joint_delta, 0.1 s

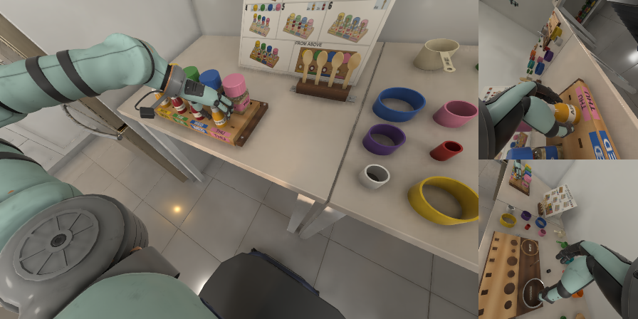R joints 126 101 -68 58 -108 133 85, 505 -503 1091, 0 0 -100, 68 74 0, 64, tips 12 1 105, 18 78 105, 4 78 105. L joints 96 120 -75 129 139 -49 -39, 467 314 864, 24 6 -97, -37 93 -3, 40, tips 12 -13 104, 17 -66 106, 3 -65 105. Torso joints 81. Base. Head 33 40. Camera 251 46 1151, 35 42 -84, 51 -84 -20

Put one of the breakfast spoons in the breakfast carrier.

R499500500500501499500501t500500500i500500500 L566500493485526435543501t501500500i500499500m500500500 B500500500
